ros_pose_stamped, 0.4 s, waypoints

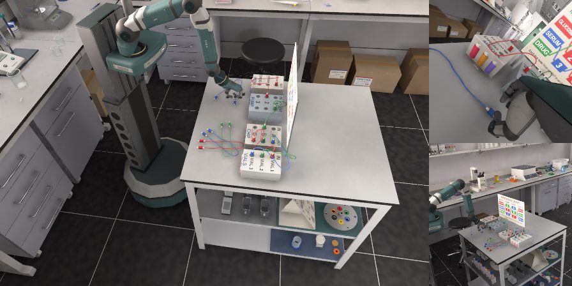R 532 177 33, 0 0 -100, 95 32 0, 12, tips 17 28 107, 18 66 108, 7 43 74. Base. Camera 1009 -1028 1173, -30 58 -76, 91 41 -5
pose: {position: {x: 0.5317, y: 0.1766, z: 0.0333}, orientation: {x: -0.583, y: -0.813, z: -0.001, w: 0.000}}
gripper: {position: 0.0122}
thumb: {thumb_x: 0.0174, thumb_y: 0.0276, thumb_z: 0.1066}
index: {index_x: 0.0178, index_y: 0.0663, index_z: 0.1078}
middle: {middle_x: 0.0066, middle_y: 0.0433, middle_z: 0.0743}
base: {forward: 0.0000, left: 0.0000, turn_left: 0.000}

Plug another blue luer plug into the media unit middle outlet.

pose: {position: {x: 0.5322, y: 0.1777, z: -0.0025}, orientation: {x: -0.582, y: -0.813, z: 0.000, w: 0.000}}
thumb: {thumb_x: 0.0175, thumb_y: 0.0273, thumb_z: 0.1067}
index: {index_x: 0.0178, index_y: 0.0665, index_z: 0.1079}
middle: {middle_x: 0.0066, middle_y: 0.0432, middle_z: 0.0740}
base: {forward: -0.0001, left: 0.0000, turn_left: 0.000}
